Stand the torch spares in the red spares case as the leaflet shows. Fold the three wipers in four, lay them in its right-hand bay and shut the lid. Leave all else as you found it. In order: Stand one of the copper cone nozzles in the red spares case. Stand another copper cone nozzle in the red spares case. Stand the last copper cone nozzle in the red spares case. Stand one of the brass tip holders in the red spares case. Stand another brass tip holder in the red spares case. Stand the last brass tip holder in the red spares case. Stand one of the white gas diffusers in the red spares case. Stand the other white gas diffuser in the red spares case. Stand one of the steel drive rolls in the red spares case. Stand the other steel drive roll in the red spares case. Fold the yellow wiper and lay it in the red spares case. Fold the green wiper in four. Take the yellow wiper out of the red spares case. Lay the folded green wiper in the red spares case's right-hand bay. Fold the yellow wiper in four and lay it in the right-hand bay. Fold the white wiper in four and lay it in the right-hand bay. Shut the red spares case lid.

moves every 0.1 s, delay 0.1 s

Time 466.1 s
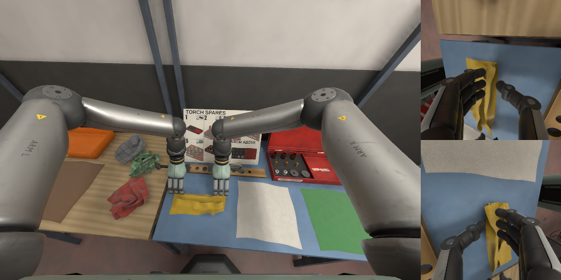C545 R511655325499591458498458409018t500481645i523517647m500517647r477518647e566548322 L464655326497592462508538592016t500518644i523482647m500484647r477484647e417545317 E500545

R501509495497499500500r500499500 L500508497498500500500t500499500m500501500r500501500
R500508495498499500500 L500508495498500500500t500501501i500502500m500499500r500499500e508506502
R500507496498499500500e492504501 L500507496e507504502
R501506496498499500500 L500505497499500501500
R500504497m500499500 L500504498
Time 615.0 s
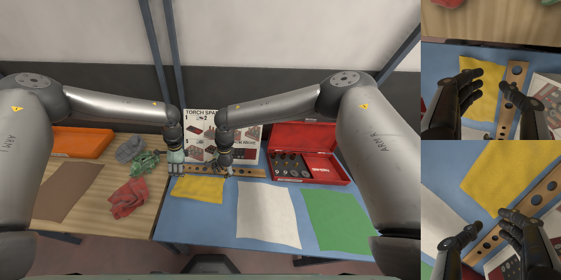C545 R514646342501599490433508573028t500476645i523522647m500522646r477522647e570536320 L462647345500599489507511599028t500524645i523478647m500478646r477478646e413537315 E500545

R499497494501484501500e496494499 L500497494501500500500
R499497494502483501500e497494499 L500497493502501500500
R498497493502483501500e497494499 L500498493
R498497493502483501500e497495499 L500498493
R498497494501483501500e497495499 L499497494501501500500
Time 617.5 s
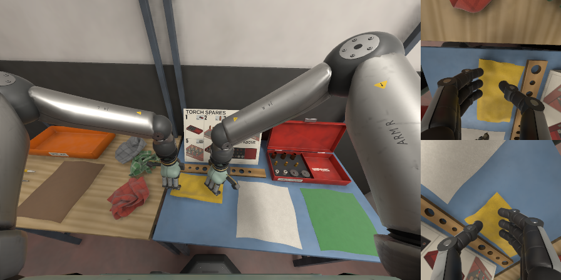C545 R509645325500600501433500426028t500476645i523522647m500522646r477522647e564523317 L461646330499600498512502599028t500524645i523478647m500478646r477478646e403534310 E500545

R499501491500483500500 L500500493
R499500491500484500500 L500500494
R499500492500484500500 L500500494501500500500
R500501493500485500500 L500500494e501498500
R500501493500487500500 L500500494
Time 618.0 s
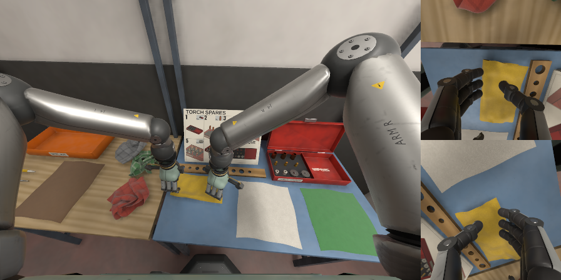C545 R508646321500600500459500409028t500476645i523522647m500522646r477522647e563522317 L460646327499600499512501599028t500524645i523478647m500478646r477478646e402534310 E500545

R500500493500488500500 L501500495500501500500
R500500494500489500500 L501500495
R499500495500490500500 L500500496
R499500495500491500500 L500500496501500500500
R500500495500493500500
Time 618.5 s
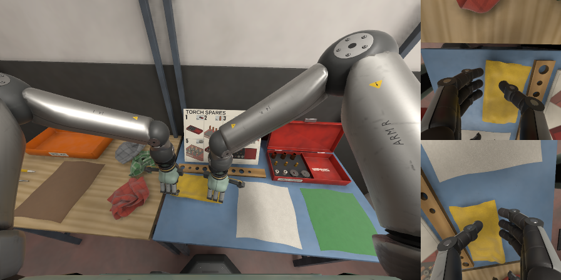C545 R507646318500600500478500402028t500476645i523522647m500522646r477522647e561521316 L460647325499600500513500599028t500524645i523478647m500478646r477478646e402534309 E500545

R501500496500494500500 L501499497
R501500497500495500500 L501499497
R500500497500496500500e496497499
Re497498499 L500500498
hold
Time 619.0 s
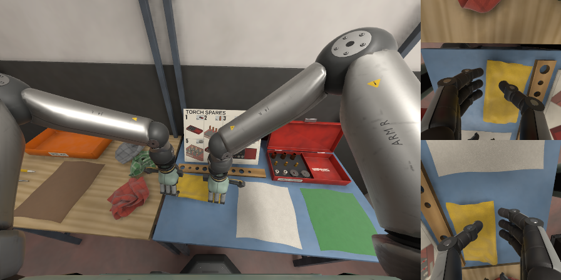C545 R507646317500600500486500401028t500476645i523522647m500522646r477522647e559520316 L460647324499600500513500599028t500524645i523478647m500478646r477478646e402534309 E500545

hold
hold
R501499499
L501499499
hold
L502499499
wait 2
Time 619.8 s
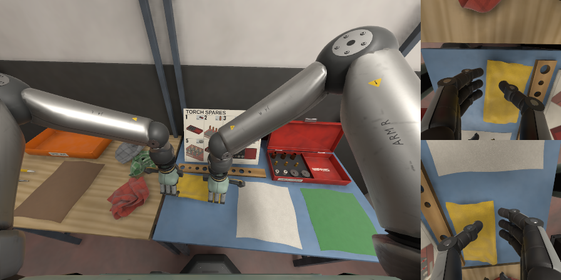C545 R507646317500600500486500401028t500476645i523522647m500522646r477522647e559520316 L461647324499600500513500599028t500524645i523478647m500478646r477478646e402534309 E500545

hold
R500502499 L500502499
R500506499 L500505498
R501510498e503514506 L500510498
R501513498e506520508 L499513498
R500514498500499501500e504520507 L499514498500500499500e496516502
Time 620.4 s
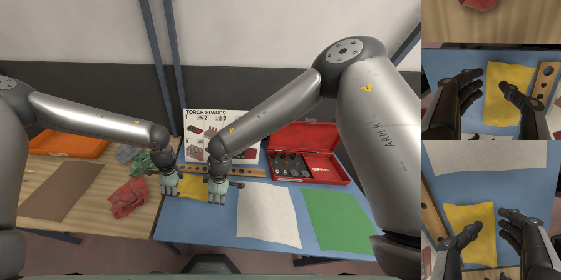C545 R507650317500600500486500401028t500476645i523522647m500522646r477522647e560525318 L460651324499600500513500599028t500524645i523478647m500478646r477478646e402537310 E500545

R500514498 L500514497e494520501
R501515498 L499514497e496520501
R500515498e501519505 L500514497e500515502
R500514498e506525506 L500514499e503511502
R501514499e507526505 L501514499
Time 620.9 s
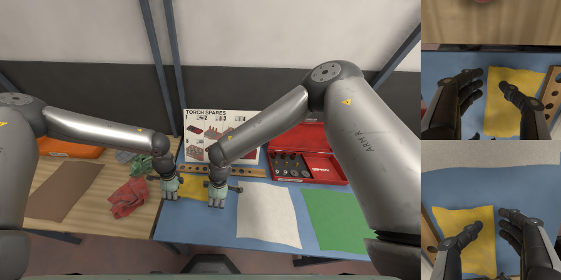C545 R507659317500600500487500401028t500476645i523522647m500522646r477522647e561535321 L460659323500600500513500599028t500524645i523478647m500478646r477478646e401546311 E500545

R502512499e508522504 L501511499
R501507499e504516502 L501507499
R500503499e501508501
Re502503501
L500499499
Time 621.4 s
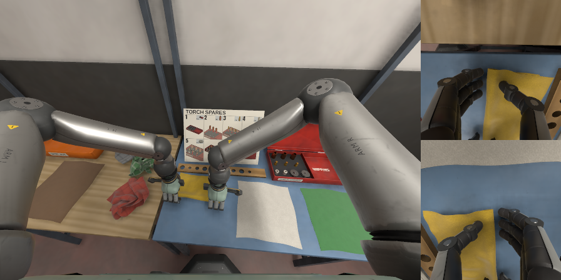C545 R507663317500600500487500401028t500476645i523522647m500522646r477522647e563542322 L460663323500600500513500599028t500524645i523478647m500478646r477478646e402548312 E500545

hold
hold
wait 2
R501500499 L501500499
R501501499 L501501499
R501501499 L501502499
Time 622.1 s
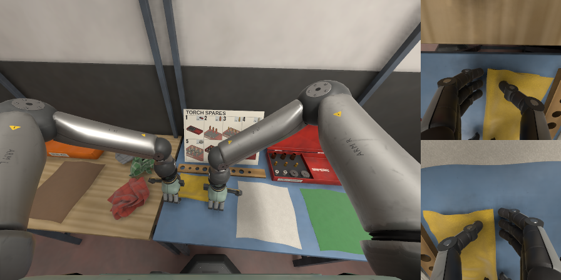C545 R507664317499600500487500401028t500476645i523522647m500522646r477522647e563543322 L460664323500600500513500599028t500524645i523478647m500478646r477478646e402549312 E500545

R500501499
R500502499 L500501499
hold
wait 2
Rt500502500i500497500m500499500r500498500 Lt500499500i500502500m500502500r500501500
Rt500505500i500494500m500496500r500495500 Lt500496500i500505500m500504500r500504500
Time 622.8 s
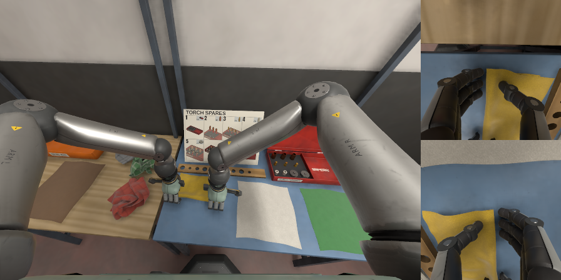C545 R507664317499600500487500401027t500477645i523522647m500522646r477522647e563543322 L460664323500600500513500599027t500523645i523478647m500478646r477478646e402549312 E500545

Lm500504500
Ri500494500m500496500r500495500 Lt500496500i500505500m500504500r500504500
Rt500504500i500494500m500496500r500495500 Lt500496500i500505500m500504500r500504500
Rt500504501i500494500m500496501r500495500 L500501498t500496500i500505500m500504500r500504500
Ri500494500m500496501r500495500 Li500505500m500504500r500504500
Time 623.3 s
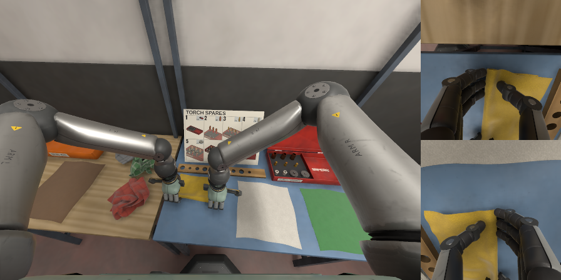C545 R507664317499600500487500401016t500482645i523513647m500516647r477514647e563543322 L460665323500600500513500599017t500518644i523485647m500484646r477484646e402549312 E500545

R501501498t500504500i500494500m500495500r500494500 Lt500496500i500505499m500505500r500504500
Rt500505500i500494500m500494500r500494500 Li500506499r500504500
Rt500505500i500494500m500494500r500494500 Lt500496500i500505500m500505500r500504500
Rt500505500i500494499m500494499r500494499 Li500504500m500506499r500504500
Rt500505500i500494499m500493499r500494499 Lt500496500i500504500r500505500
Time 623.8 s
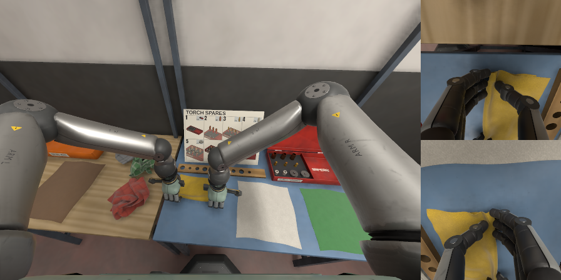C545 R507664317499600501487501401005t500487645i523505647m500510647r477507647e563543322 L460664323500600500513500599009t500515644i523491647m500488647r477489646e402549312 E500545

Rt500501500i500495499m500493499r500494499 Lt500496500i500505500m500506499r500505500
Rr500495500 Li500505500m500506500r500505500
R501501499t500503499i500499500m500497499r500499500 Lt500496500i500505500r500505500
Rt500508497i500497498m500495497r500498498 Lt500500501i500505500m500506500r500506500
Rt500513495i500495498m500493497r500496497 L500501499t500501500m500507499r500506500
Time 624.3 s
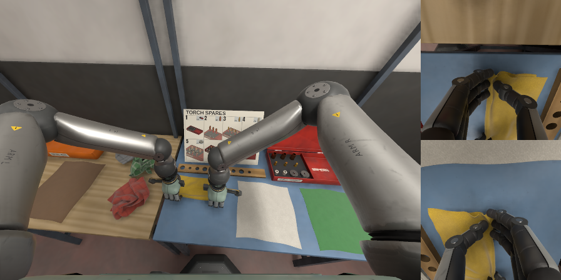C545 R507664317499600500487500401003t500487645i523501647m500508648r477504647e563543322 L460664323500600500513500599003t500513645i523497647m500492648r477494647e402549312 E500545

Rt500514494i500494497m500492496r500494497 Lm500508499r500506500
Lt500495499i500503499m500504498r500502499
R502501499 Lt500490497i500504498m500505497r500503498
Lt500485495i500506497m500507496r500505497
L500501499t500486494r500505497
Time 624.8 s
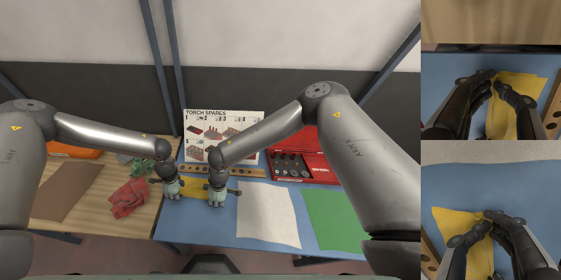C545 R507664317499600500487500401000t500491644i523496644m500509647r477502646e563543322 L460664323501600500513500599001t500511645i523501646m500493648r477498646e402549312 E500545

Lt500488495r500505497
Lm500510496
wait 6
R502502499 L500502499
hold
L499501499
R502501499
hold
hold
R502499499t500509496 L500498500r500503499
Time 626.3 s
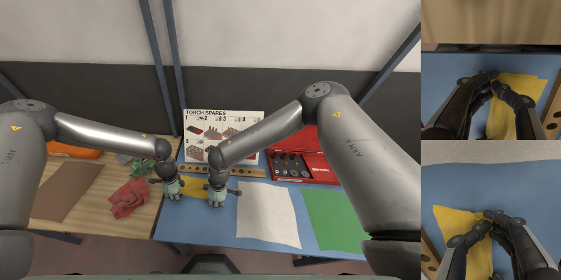C545 R507664317499600500487500401000t500491644i523496644m500509647r477502646e563543322 L460664323500600500513500599000t500510645i523505644m500493647r477500645e402549312 E500545

R502496499i500501500r500497499 L500495500t500490496m500509497
R502492499t500508497m500492497 L500492499t500491496r500502499
R502488499500500499500t500507497r500498499 L500488499
R502485499 L501484499
R502482499500499499500 L501481499501499501500t500492496
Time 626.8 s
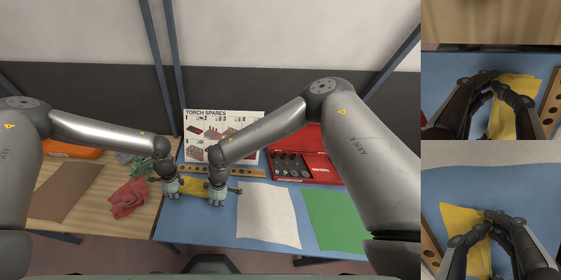C545 R507659317500600500487500401000t500492644i523497644m500509647r477501645e564540321 L460659323500600500513500599000t500510645i523505644m500492648r477500645e401546311 E500545

R502481499 L501480499i500499500
R502480500 L501479498500499500500
R502479499499499500500t500506497 L501478496499498500500
R502479498 L501478496t500492497
R502479497500499500500 L501479495500498500500
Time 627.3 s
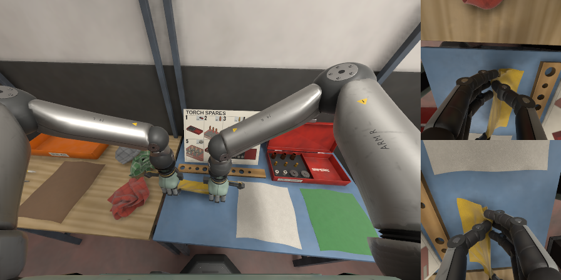C545 R508648317500600499489500401000t500492644i523497644m500509647r477501645e567532320 L460648322500600500511500599000t500510644i523504644m500492648r477500645e399539309 E500545

R502479497500498500500 L501479494
R501480495e502484494 L501480491500499501500
R501481493500499500500 L501480490500499501500e500486496
R502482490499499500500 L501482488498499500500e499487495
R502483488497499500500 L501484486497499500500
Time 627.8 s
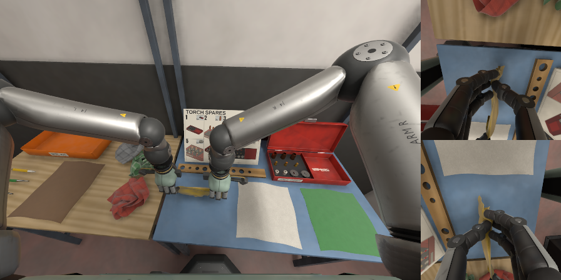C545 R508637314500600499492499400000t500492644i523497644m500509647r477501645e570523317 L461637318500600500508500600000t500510645i523504644m500492648r477500645e398532306 E500545

R501484486497499500500 L501485484497499500500
R501486484497500500500 L501486483497499500500
R501488484497500500500 L501488483497499501500
R501489485497499500500 L501489484497500501500
R501491487 L501491486497500500500
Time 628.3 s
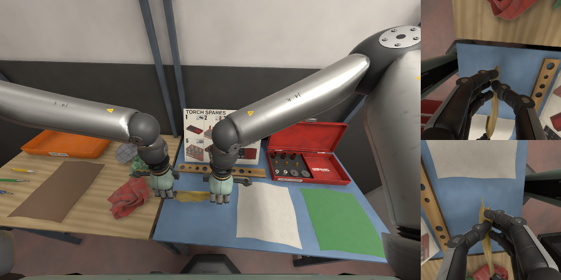C545 R509629306500600494493494400000t500492644i523497644m500509647r477501645e572519315 L461630309499600494507506600000t500510645i523504644m500492648r477500645e396528304 E500545

R501493489498500500500 L501493488
R501494491498500500500 L501494491499499500500
R501495494 L501495494
R501497496 L501497496499500500500
hold
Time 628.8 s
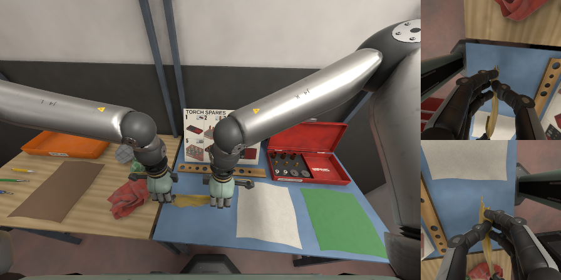C545 R509627302500600492493492401000t500492644i523497644m500509647r477501645e573518314 L461627305499600492506508599000t500510645i523504644m500492648r477500645e396526303 E500545

hold
hold
hold
hold
hold
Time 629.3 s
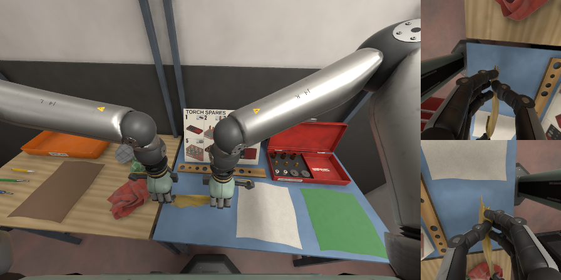C545 R509627302500600491493491401000t500492644i523497644m500509647r477501645e573518314 L461627305499600492507508599000t500510645i523504644m500492648r477500645e396526303 E500545

hold
R501501500499500500500 L500501500
R501503500 L500503500
R501505500 L501504500499500500500
R501506501499500500500 L501506501
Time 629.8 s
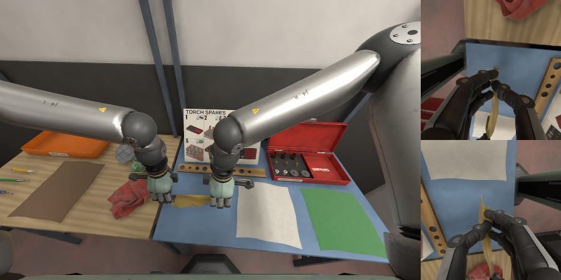C545 R509628303500600490493490401000t500492644i523497644m500509647r477501645e573519314 L461628306499600491507509599000t500510645i523504644m500492648r477500645e396527304 E500545

R501507502 L501507501499500501500
R501508502499500501500 L501508502498500501500
R501509503498500501500 L501509504498500500500
R502509506 L501509506498500500500
R502509508498500500500 L501509508497500500500e507504505
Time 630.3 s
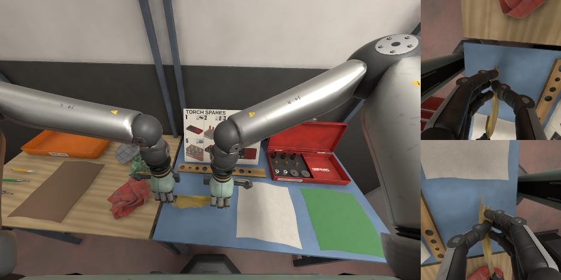C545 R509633305499599487493487401000t500492644i523497644m500509647r477501645e574523316 L462633308499599487507513599000t500510645i523504644m500492648r477500645e397531306 E500545

R501509510496500500500 L501508511497500500500
R501508512496500501500 L501507512497500501500
R502507513497500501500 L502507512497500501500
R502507513497500500500e496504502 L502507513497499500500
R502508512496500500500 L501507513496500500500
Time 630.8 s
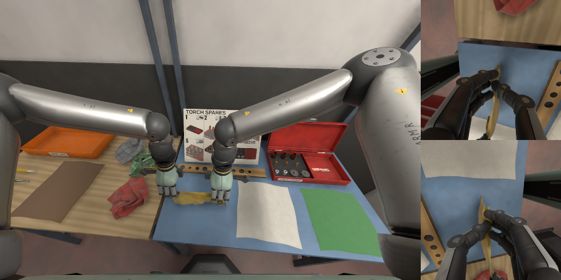C545 R509638312499598480494480402000t500492644i523497644m500509647r477501645e573527317 L462638315498598481506519598000t500510645i523504644m500492648r477500645e401533309 E500545

R501508512497500500500 L501508511496500500500
R502508512497500500500 L501509511497500500500
R502509511497500500500 L501508512497500500500
R502509511497500501500 L502508512497500501500
R502509511496500501500 L502509511497500501500
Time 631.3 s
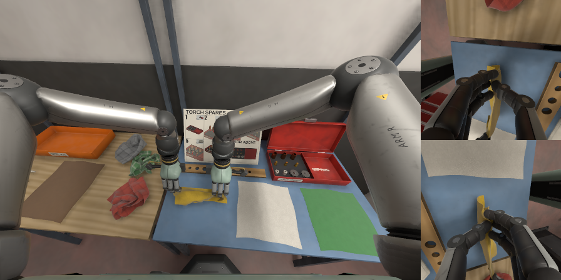C545 R510642319498596474494474404000t500492644i523497644m500509647r477501645e572531319 L463643322498596474506526596000t500510645i523504644m500492648r477500645e407537312 E500545

R502509511496500500500 L501509511497500500500
R501510511497500500500 L500509510496500500500
R501510511497500500500 L500510510496500500500
R502510510497500500500 L501510510497500500500
R502510509497500500500 L501510510497500501500
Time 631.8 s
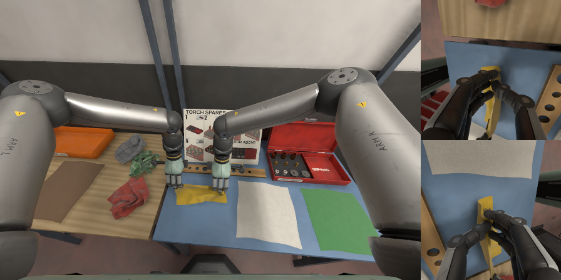C545 R510648325498594467494467406000t500492644i523497644m500509647r477501645e568537320 L463649328498594467506534594000t500510645i523504644m500492648r477500645e413541316 E500545

R502511509496500500500 L501510510497500501500
R502511510496500500500 L501510509497500500500
R501511510497500501500 L501511509496500500500
R501511509497500501500 L501511510496499501500
R501510508496500500500e489518503 L501510509497499501500
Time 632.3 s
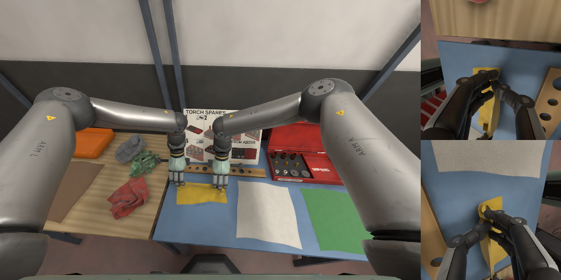C545 R511654331497591460494460409000t500492644i523497644m500509647r477501645e563543322 L463655334497591459506541591000t500510645i523504644m500492648r477500645e422547319 E500545

R501509507497500500500 L501508508497500500500
R501508506497500500500 L501508506497500500500
R501507506498500500500 L501506505498500500500
R501506504498500500500 L500505504498500500500
R501504503498500500500i500500501e491511501 L500505503
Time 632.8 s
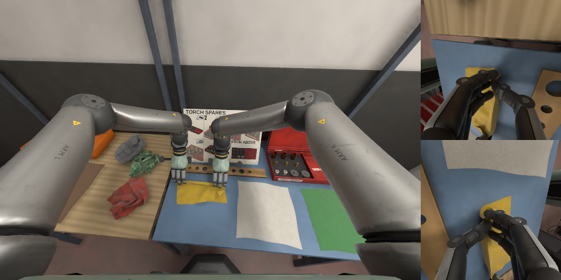C545 R511659334497589454494454411000t500492644i523497644m500509647r477501645e558549322 L463659338497589454506546589000t500510645i523504644m500492648r477500645e429551321 E500545

R501503502e494512500 L501504502499500501500
R501503501499500500500e494510501 L500502501
R502502500r500499500e495507501 L500501500
L499500499500500500500
hold
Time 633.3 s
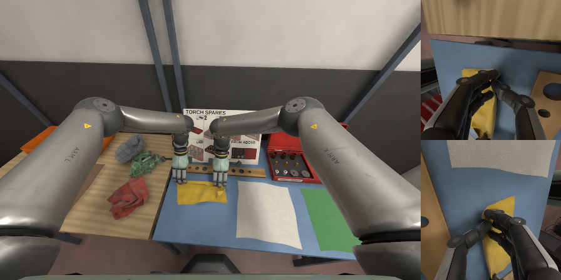C545 R511660336497588453495453412000t500492644i523497645m500509647r477501645e557553322 L464661339497588453505547588000t500510645i523504644m500492648r477500645e432553321 E500545

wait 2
Rt500504498i500502500m500494498r500501500 L500499499t500494497i500498501m500507497r500499500
R501499499501500499500t500496500i500512502m500502499r500509501 L500499499501500500500t500502499i500488502m500498498r500491501
R501499500502500499500t500487501i500515501m500511499r500517501 L500498500502500500500t500511500i500477503m500488499r500483501
R500498500503500500500t500484501i500519501m500514499r500520501 L500498500503500500500t500515500i500481501m500485499r500484500
R500498501504500500500t500486501i500517500 L501498500503500499500i500483501m500486500r500484501
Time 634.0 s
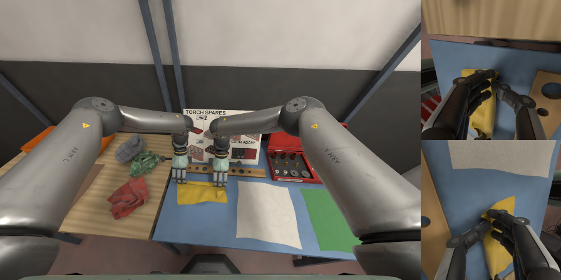C545 R511660336497589454494454411009t500486644i523508646m500514646r477511646e558552322 L463661339497589455505545589008t500514644i523491646m500488647r477490646e430552321 E500545

R501497501504500500500i500513500 L501497501504500499500i500490500
R500497501504500500500i500508501 L501497501505500499500m500497500
R500497502505500500500 L501498501505500500500
R500497501506500499500 L500498501505500500500
R501497501506500499500 L500497501505500500500
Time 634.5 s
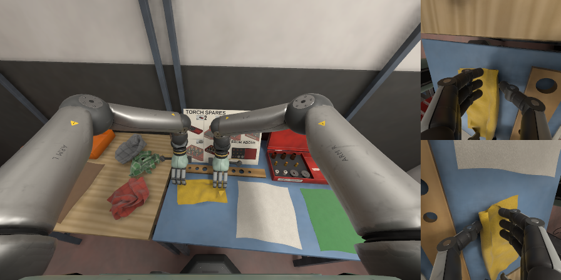C545 R511659338498593462494462408030t500475645i523523647m500523646r477523647e561550322 L464660341497593462506538592030t500525645i523478647m500477647r477478647e425550320 E500545

R500497501505500500500 L500497500505500499500
R500497501505500500500 L500497501505500499500
R501497501505500500500 L500496501506500500500
R501496501505500500500 L501495501506500500500
R500495500505500500500 L501495500505500499500
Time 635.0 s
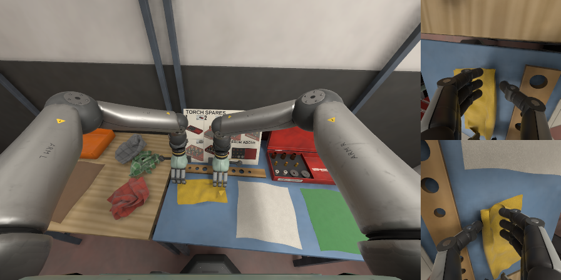C545 R511658339498596471494471404030t500475645i523523647m500523646r477523647e564547322 L464658342498596472506528596030t500525645i523477647m500477647r477477647e420547319 E500545

R500494500505500500500 L501494500504500499500
R501493500504500499500 L500493500503500500500
R501493499503500499500 L500493499503500500500
R500493499503500500500 L500493499503500500500
R500493499502500500500 L500493499502500500500
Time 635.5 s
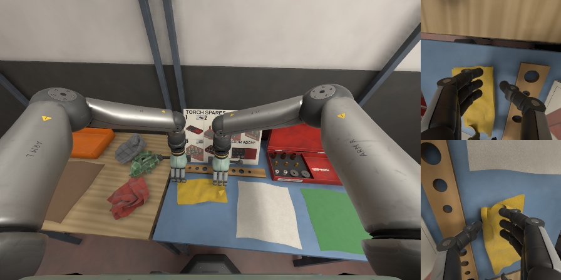C545 R511655340499598479494479402030t500475645i523523647m500523646r477523647e567544322 L464656342499598479506521598030t500525645i523477647m500477647r477477647e416545317 E500545

R501493500503500500500 L500493499503500500500
R501493499503500500500 L500494499503500500500e500494499
R500493499502500500500 L501494499502500500500
R500495499502500500500 L501494499502500500500
R501496499502500500500 L500495499502500500500
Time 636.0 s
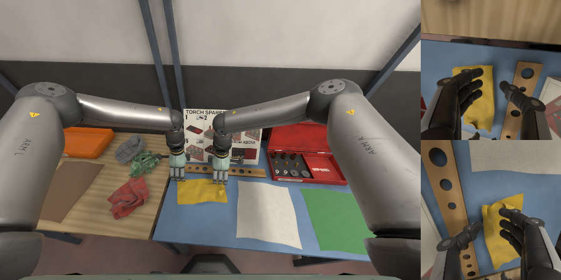C545 R511652340499599483494483402030t500475645i523523647m500523646r477523647e568541321 L464652343499599483506517598030t500525645i523477647m500477647r477477647e415541316 E500545

R501496499 L500496500502500500500
R500496499501500500500 L500496500
R500497499 L500497499
R501498499501500500500
hold
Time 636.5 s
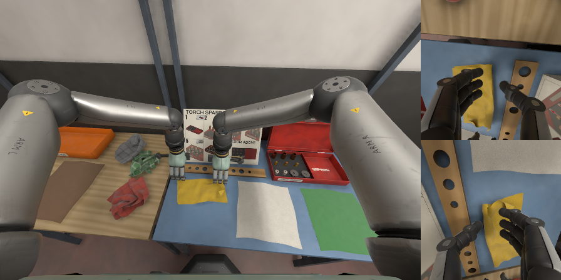C545 R511650340499599486494486401030t500475645i523523647m500523646r477523647e569540321 L464651343499599485506515599030t500525645i523477647m500477647r477477647e414540316 E500545

hold
R501498496501502499500 L500497497501501500500
R501496492502506499500 L499495494502502500500
R502493486502510499500 L497493492503503499500
R504491482503512499500 L496491490504504499500
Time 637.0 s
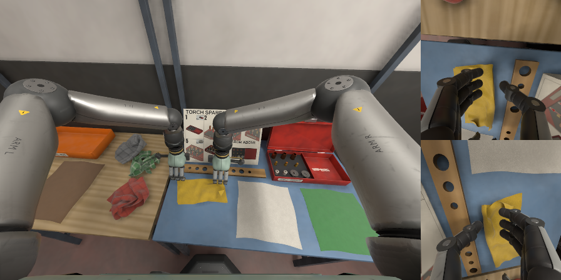C545 R512649338499599488487488402030t500475645i523523647m500523646r477523647e572539320 L463650342499599487508513599030t500525645i523477647m500477647r477477647e411539314 E500545

R505490481504513499500 L496489489504505499500
R505490481504514499500 L496489489504505500500
R505490481503514499500 L496490489504505500500
R504490482503514499500e507494497 L496490489503505499500
R504490482503514499500e505493497 L495490489503504499500
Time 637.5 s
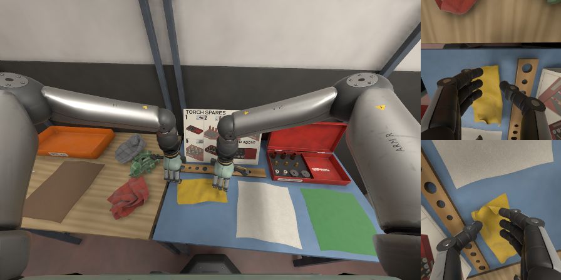C545 R514644329499600495463495407030t500475645i523523647m500523646r477523647e579537319 L461644337499600495518505598030t500525645i523477647m500477647r477477647e404535311 E500545

R504490482504514499500 L495490490504504500500
R503493485503511499500 L497492491503503500500
R502495490501507499500 L498494494502502500500
R502497495 L499497497
R501499498500501500500 L500499498500501500500
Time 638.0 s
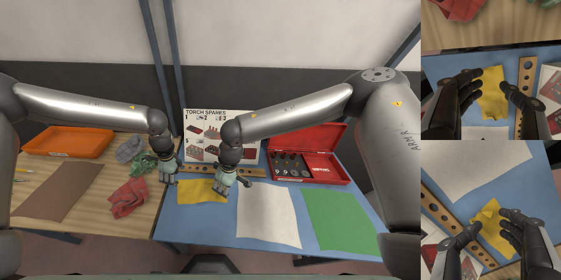C545 R516640322500600500445500417030t500475645i523523647m500523646r477523647e581535318 L459640333500600501523499597030t500525645i523477647m500477647r477477647e400532308 E500545

hold
hold
R500499499500498500500t500498500i500502500m500501500r500502500
R500500499500495500500t500495500i500505500m500505500r500505500
R500501499500493500500t500492500i500508500m500508500r500508500
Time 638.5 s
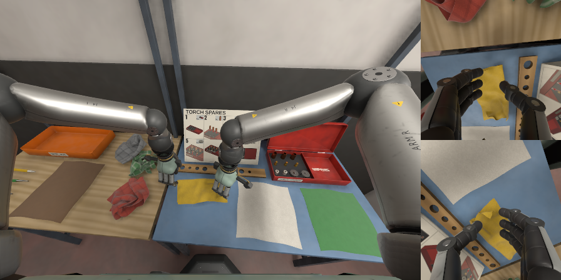C545 R516640322500600500446500416031t500475645i523524647m500524646r477524647e581535318 L459640333500600500524500597030t500525645i523477647m500477647r477477647e400532308 E500545

R500502500500492500500t500492500i500507500m500508500r500507500
R500502500500490500500m500505500
R500503500500488500500t500497500
R500503500501486500500
R500503500501484500500
